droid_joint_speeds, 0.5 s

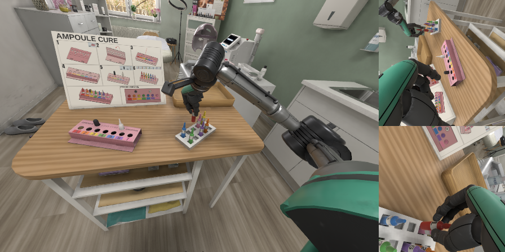R joints 72 60 -42 122 49 -104 35, 518 -287 928, -8 -32 -94, 100 0 -8, 9, tips 16 34 125, 24 59 125, 6 58 126, -10 40 60, -21 40 54. L joints 123 80 -93 95 136 -73 -108, 539 314 1008, 59 -21 -78, 32 95 -1, 61, tips 15 5 124, 15 -99 126, 6 -44 74, -10 -40 66, -21 -39 60. Torso joints 152. Base. Head -30 28. Camera 188 -46 1199, 63 -44 -65, -48 -87 12

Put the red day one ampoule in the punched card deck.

[0.29, -0.54, -0.13, -0.27, 0.03, 0.01, -0.34, 1.00, 0.000, 0.000, 0.000, 0.000, 0.000, 0.000, 0.000, 0.000, 0.000, 0.000, 0.002, -0.001, -0.001, 0.002, -0.004, 0.00, 0.00, 0.00, 0.00, 0.00, 0.00, 0.00, 0.36, 0.000, 0.000, 0.000, 0.000, 0.000, 0.000, 0.000, 0.000, 0.000, 0.000, 0.000, 0.000, 0.000, 0.000, 0.000, 0.000, 0.000, 0.000, 0.000, 0.00, 0.00]
